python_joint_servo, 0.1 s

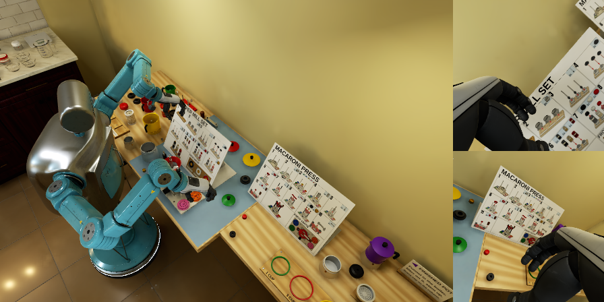R joints 115 46 -69 80 80 -90 23, 599 -287 325, 0 0 -100, 99 17 0, 44, tips 15 17 124, 24 76 125, 6 76 125. L joints 142 35 -94 113 91 -106 101, 460 168 322, 4 2 -100, -87 -49 -4, 42, tips 15 -19 125, 24 -75 125, 6 -76 125. Torso joints 254. Base. Camera 695 -840 1199, 0 67 -75, 100 -1 0
right.servo_j([2.015, 0.801, -1.199, 1.390, 1.396, -1.570, 0.401])
right.gripper.move(0.044)
right.move_thumb(0.015, 0.017, 0.124)
right.move_index(0.024, 0.076, 0.125)
right.move_middle(0.006, 0.076, 0.125)
left.servo_j([2.478, 0.616, -1.634, 1.969, 1.585, -1.847, 1.756])
left.gripper.move(0.042)
left.move_thumb(0.015, -0.019, 0.125)
left.move_index(0.024, -0.075, 0.125)
left.move_middle(0.006, -0.076, 0.125)
torso.move(0.254)
base.move(0.000, 0.000, 0.000)

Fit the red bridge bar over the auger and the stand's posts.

right.servo_j([2.011, 0.802, -1.201, 1.393, 1.395, -1.568, 0.402])
right.move_thumb(0.015, 0.018, 0.125)
right.move_index(0.024, 0.077, 0.125)
left.servo_j([2.495, 0.788, -1.654, 2.041, 1.552, -1.861, 1.666])
left.move_thumb(0.015, -0.018, 0.124)
torso.move(0.255)
